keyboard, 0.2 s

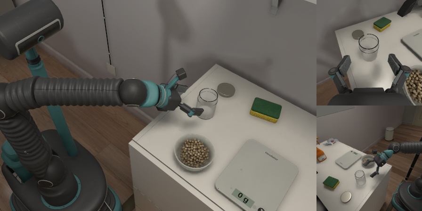R 128 676 604, 80 50 34, 39 -1 -92, 96. Camera 765, 2 76 65, 100 -2 0

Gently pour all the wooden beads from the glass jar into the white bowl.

> a13 r16 s6
